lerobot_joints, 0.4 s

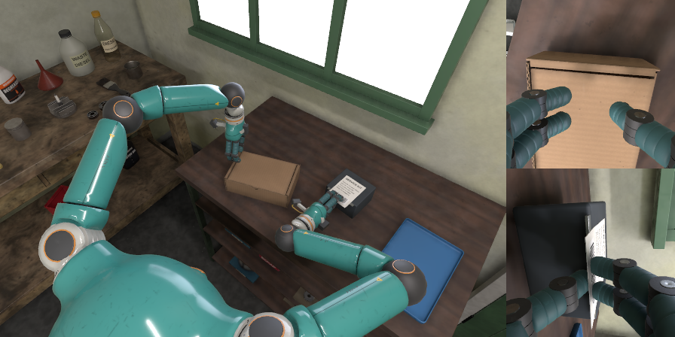R joints 90 62 -87 124 -4 -101 111, 597 -235 898, 92 -33 -21, 19 -8 98, 0, tips 0 -7 145, 12 7 146, -12 7 146. L joints 138 45 -114 68 -53 77 47, 607 117 953, -2 0 -100, 99 12 -2, 30, tips 0 24 146, 12 -23 147, -12 -23 147. Torso joints 398. Base. Camera -35 -290 1735, 58 32 -75, 44 -90 -4
{"right_j1.pos": 90.2, "right_j2.pos": 62.4, "right_j3.pos": -87.0, "right_j4.pos": 124.0, "right_j5.pos": -3.7, "right_j6.pos": -100.6, "right_j7.pos": 111.5, "right_grip.pos": 0, "right_thumb_x.pos": 0.0, "right_thumb_y.pos": -7.0, "right_thumb_z.pos": 144.6, "right_index_x.pos": 11.5, "right_index_y.pos": 7.0, "right_index_z.pos": 146.1, "right_middle_x.pos": -11.5, "right_middle_y.pos": 7.2, "right_middle_z.pos": 146.3, "left_j1.pos": 137.6, "left_j2.pos": 44.7, "left_j3.pos": -114.1, "left_j4.pos": 67.6, "left_j5.pos": -53.2, "left_j6.pos": 77.3, "left_j7.pos": 47.0, "left_grip.pos": 24, "left_thumb_x.pos": 0.0, "left_thumb_y.pos": 24.0, "left_thumb_z.pos": 145.6, "left_index_x.pos": 11.5, "left_index_y.pos": -23.2, "left_index_z.pos": 146.9, "left_middle_x.pos": -11.5, "left_middle_y.pos": -23.3, "left_middle_z.pos": 146.8, "t1.pos": 397.7, "forward.pos": 0.0, "left.pos": 0.0, "turn_left.pos": 0.0}

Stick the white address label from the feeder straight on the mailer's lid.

{"right_j1.pos": 95.1, "right_j2.pos": 65.9, "right_j3.pos": -84.4, "right_j4.pos": 127.9, "right_j5.pos": 1.1, "right_j6.pos": -101.1, "right_j7.pos": 108.5, "right_grip.pos": 0, "right_thumb_x.pos": 0.0, "right_thumb_y.pos": -0.2, "right_thumb_z.pos": 141.2, "right_index_x.pos": 11.5, "right_index_y.pos": 1.3, "right_index_z.pos": 144.1, "right_middle_x.pos": -11.5, "right_middle_y.pos": 1.7, "right_middle_z.pos": 144.2, "left_j1.pos": 137.7, "left_j2.pos": 44.7, "left_j3.pos": -114.1, "left_j4.pos": 67.6, "left_j5.pos": -53.2, "left_j6.pos": 77.4, "left_j7.pos": 47.0, "left_grip.pos": 24, "left_thumb_x.pos": 0.0, "left_thumb_y.pos": 24.5, "left_thumb_z.pos": 145.4, "left_index_x.pos": 11.5, "left_index_y.pos": -23.1, "left_index_z.pos": 147.0, "left_middle_x.pos": -11.5, "left_middle_y.pos": -23.2, "left_middle_z.pos": 146.9, "t1.pos": 397.0, "forward.pos": 0.1, "left.pos": 0.1, "turn_left.pos": 0.0}
